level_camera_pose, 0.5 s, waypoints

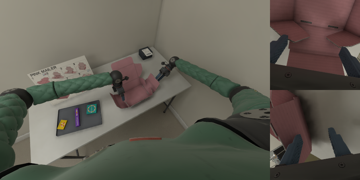R 206 806 613, -61 71 -36, 61 71 36, 52. L -118 778 441, 4 100 -7, 48 -8 -87, 103. Base. Camera 881, 0 85 53, 100 0 0
R552701403439571464561571536052 L470695360504600493548492413103 B500500500

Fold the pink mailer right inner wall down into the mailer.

L472697359504600493548492413103
